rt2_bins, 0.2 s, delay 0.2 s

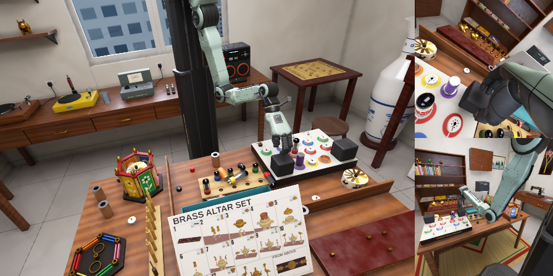R 656 -24 176, 1 1 -100, 90 -43 1, 48, tips 19 23 148, 31 89 149, 8 90 149, -13 48 79. Base. Camera 1174 -711 818, -71 42 -56, 56 82 -10

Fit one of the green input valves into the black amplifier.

0 110 108 113 128 128 116 149 128 128 128 128 128 128 128 128 128 128 128 128 128 128 128
